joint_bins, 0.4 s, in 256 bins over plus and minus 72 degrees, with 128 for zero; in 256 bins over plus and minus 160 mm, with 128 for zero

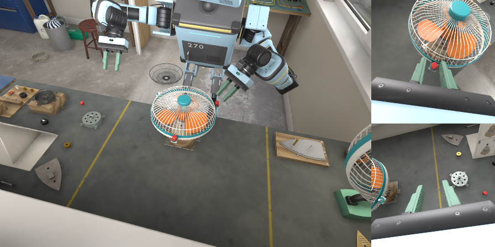R joints 146 72 -96 119 -106 69 48, 563 -341 270, 70 5 -71, 7 -100 0, 41. L joints 91 37 -34 114 -111 87 11, 567 143 227, 49 -51 -71, -72 -69 0, 30. Torso joints 343. Base. Camera 1233 115 797, -64 -11 -76, -22 97 4

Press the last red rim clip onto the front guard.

118 134 123 132 104 134 155 94 132 141 136 133 125 138 147 68 128 128 128 128
